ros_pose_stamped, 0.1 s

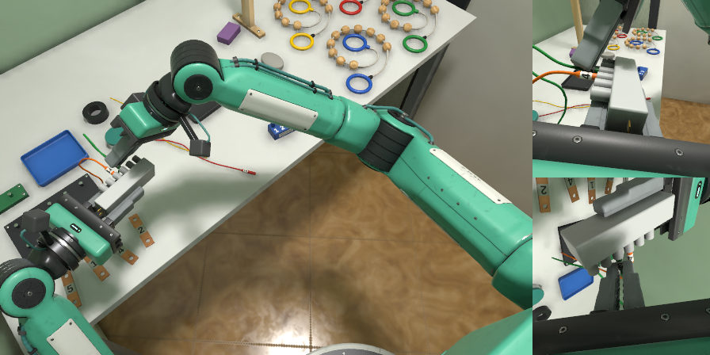R 671 130 236, 16 76 -63, -40 64 66, 5. L 628 138 203, 38 -92 -14, -92 -35 -18, 25. Camera 228 124 781, 42 -28 -86, -57 -82 -1
right_pose: {position: {x: 0.6707, y: 0.1303, z: 0.2362}, orientation: {x: -0.151, y: 0.891, z: 0.397, w: 0.160}}
right_gripper: {position: 0.0054}
left_pose: {position: {x: 0.6279, y: 0.1384, z: 0.2028}, orientation: {x: 0.586, y: -0.475, z: 0.577, w: 0.313}}
left_gripper: {position: 0.0247}

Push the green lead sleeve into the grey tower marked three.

right_pose: {position: {x: 0.6719, y: 0.1336, z: 0.2358}, orientation: {x: -0.158, y: 0.893, z: 0.395, w: 0.147}}
right_gripper: {position: 0.0002}
left_pose: {position: {x: 0.6338, y: 0.1425, z: 0.2048}, orientation: {x: 0.594, y: -0.462, z: 0.582, w: 0.309}}
left_gripper: {position: 0.0010}
